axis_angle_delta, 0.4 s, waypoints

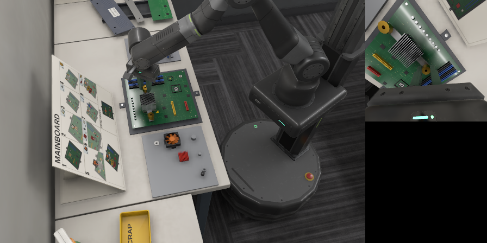R 531 -335 895, 0 0 -100, 48 -88 0, 20. Base. Camera 948 420 1882, -36 -45 -82, -79 61 1

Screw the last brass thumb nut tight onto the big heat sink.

position: 0.0 0.0 -0.1; rotation: 0.00 0.00 -1.00 50.9; gripper: 1.1
base: 0.0 0.0 0.0
